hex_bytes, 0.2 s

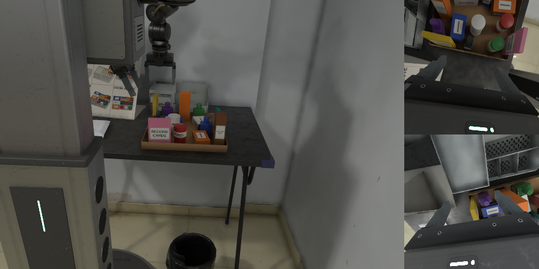R -164 315 1258, 0 100 9, 100 0 -2, 101. L -233 302 1069, 42 91 0, 0 0 -100, 110. Base. Camera 1193, 2 41 91, 100 -6 0

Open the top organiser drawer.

80080080080080080014F71E822A09800800800000800800800
